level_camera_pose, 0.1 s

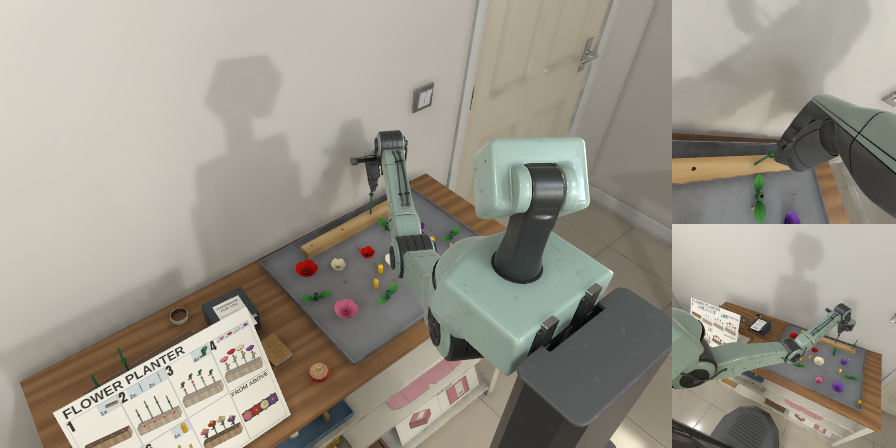R 106 1058 1348, 0 100 -1, -11 1 99, 0, tips 20 46 149, 22 67 150, 8 52 86, -13 48 76. Base. Camera 1215, -1 67 74, 100 1 0
R526765587500600499489501599000t500500500i500500500m500500500r500500500 B500500500

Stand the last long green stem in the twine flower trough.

Rt500504499i500496499m500500497r500501497
